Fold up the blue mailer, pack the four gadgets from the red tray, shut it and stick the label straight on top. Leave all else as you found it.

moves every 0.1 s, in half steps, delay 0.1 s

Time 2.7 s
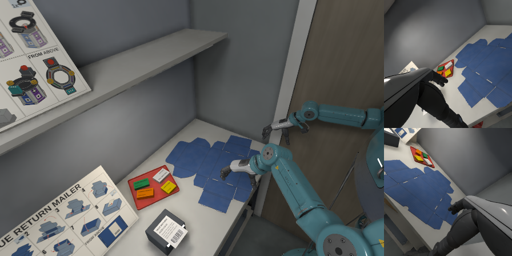C538 R595677451500600500412500548096t515488623i521606624m504606625e680619408 L534662378500600500588500452096t515512623i521394624m504394625e568608293

hold
B501503496
B505511485
B510522471
B515532458
B519540447
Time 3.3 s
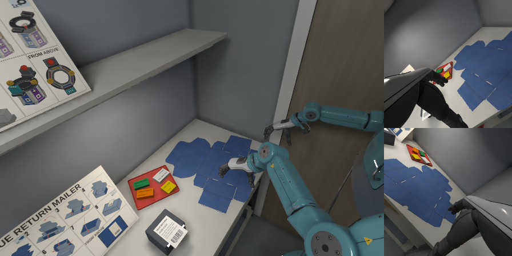C538 R597677449500600500417500555096t515488623i521606624m504606625e678619399 L531662381500600500584500445096t515512623i521394624m504394625e557608294

B522546438
B524550432
B526552429
B526551429
B525549432
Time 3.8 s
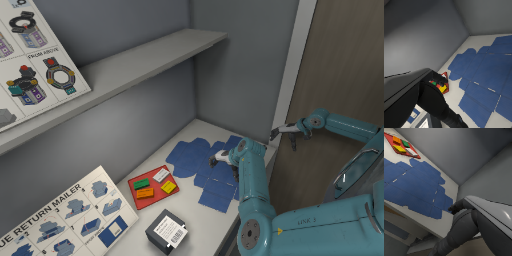C538 R602677441500600500434500575096t515488623i521606624m504606625e668619373 L520662393500600500567500425096t515512623i521394624m504394625e523608302

B522545439
B518538448
B514530459
B510520472
B505510486
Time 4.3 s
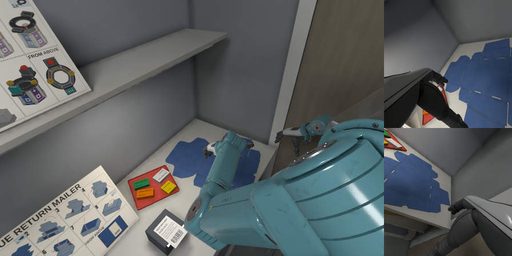C538 R603677436500600500449500586096t515488623i521606624m504606625e656619356 L514662403500600500552500414096t515512623i521394624m504394625e501608313

hold
hold
hold
hold
hold
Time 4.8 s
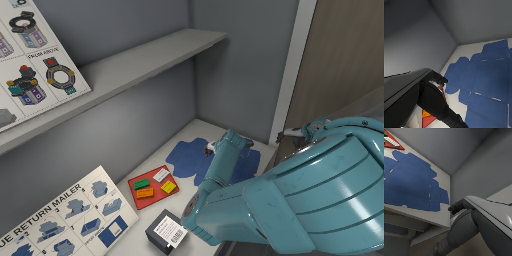C538 R604677436500600500449500586096t515488623i521606624m504606625e656619356 L515662404500600500551500414096t515512623i521394624m504394625e501608314

hold
hold
hold
Li499500500m500508500
Li497500500m500530494
